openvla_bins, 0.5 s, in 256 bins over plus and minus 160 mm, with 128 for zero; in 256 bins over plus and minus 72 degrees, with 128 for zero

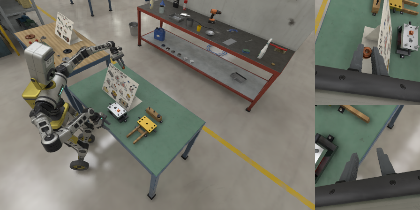R -384 166 1257, 44 56 71, 5 77 -63, 38. L -322 -366 1506, 47 84 27, -68 54 -50, 18. Base. Camera 2108, 7 -64 -77

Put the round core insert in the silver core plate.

128 128 128 128 128 128 89 113 199 71 128 128 128 0 128 128 128
